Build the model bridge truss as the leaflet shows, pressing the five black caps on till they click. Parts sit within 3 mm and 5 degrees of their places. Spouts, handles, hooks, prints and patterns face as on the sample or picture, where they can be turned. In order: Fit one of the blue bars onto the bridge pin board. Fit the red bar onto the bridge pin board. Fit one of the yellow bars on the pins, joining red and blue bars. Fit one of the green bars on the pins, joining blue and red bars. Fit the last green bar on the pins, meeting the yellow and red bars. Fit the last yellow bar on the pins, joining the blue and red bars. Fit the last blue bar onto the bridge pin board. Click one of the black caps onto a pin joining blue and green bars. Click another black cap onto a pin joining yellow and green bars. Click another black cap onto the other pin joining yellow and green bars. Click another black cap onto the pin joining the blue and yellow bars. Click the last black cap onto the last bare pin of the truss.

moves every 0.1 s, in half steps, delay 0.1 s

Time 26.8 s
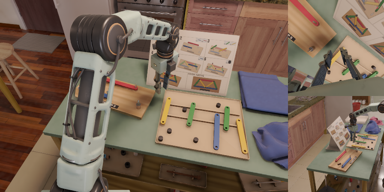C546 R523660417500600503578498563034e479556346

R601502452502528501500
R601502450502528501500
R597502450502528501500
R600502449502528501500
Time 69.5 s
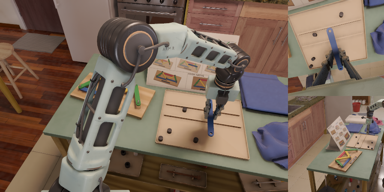C546 R567658377502600507599499487021e495553335

R429496529498464499500
R417498533498462499500
R413500534496462499500
R410500535496464499500
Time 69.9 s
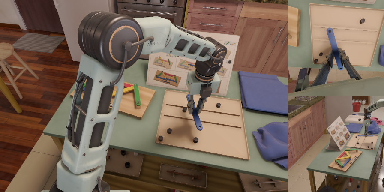C546 R550657383501600505599498516021e487549332

R408500536497464501500
R408500536497464501500
R410500535498464499500
R408500536498462499500
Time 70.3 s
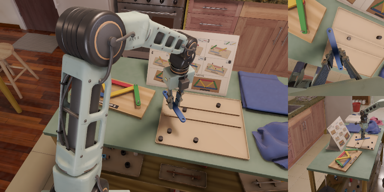C546 R530657391501600503591498542021e480546330

R408500536497462501500
R409500537497464501500
R412500536499464502500
R410500535499462502500
